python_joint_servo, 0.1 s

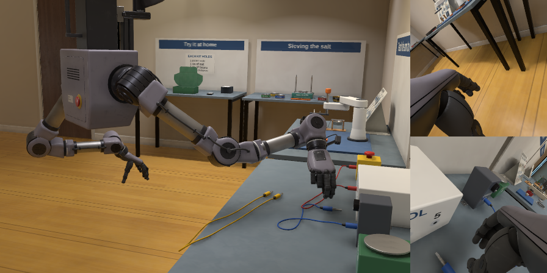R joints 42 25 59 -19 -109 101, 513 -601 853, 6 -4 -100, -56 -83 0, 24, tips 15 27 124, 22 66 125, 5 66 125, -11 40 66, -27 38 59. L joints -36 22 128 8 -54 16, 296 332 687, 0 0 -100, -100 1 0, 96, tips 15 12 123, 26 -105 124, 5 -106 125, -16 -106 122, -40 -102 103. Torso joints 356. Base. Camera -575 -1465 1301, 56 80 -20, 82 -57 2
right.servo_j([0.735, 0.442, 1.021, -0.332, -1.907, 1.768])
right.gripper.move(0.024)
right.move_thumb(0.015, 0.027, 0.124)
right.move_index(0.022, 0.066, 0.125)
right.move_middle(0.005, 0.066, 0.125)
right.move_ring(-0.011, 0.040, 0.066)
right.move_little(-0.027, 0.038, 0.059)
left.servo_j([-0.629, 0.386, 2.232, 0.144, -0.939, 0.279])
left.gripper.move(0.096)
left.move_thumb(0.015, 0.012, 0.123)
left.move_index(0.026, -0.105, 0.124)
left.move_middle(0.005, -0.106, 0.125)
left.move_ring(-0.016, -0.106, 0.122)
left.move_little(-0.040, -0.102, 0.103)
torso.move(0.356)
base.move(0.000, 0.000, 0.000)

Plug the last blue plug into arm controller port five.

right.servo_j([0.744, 0.436, 1.011, -0.336, -1.903, 1.769])
right.move_index(0.022, 0.065, 0.125)
right.move_middle(0.005, 0.067, 0.125)
right.move_ring(-0.011, 0.040, 0.065)
left.servo_j([-0.621, 0.395, 2.229, 0.148, -0.941, 0.284])
base.move(0.017, 0.016, -0.028)
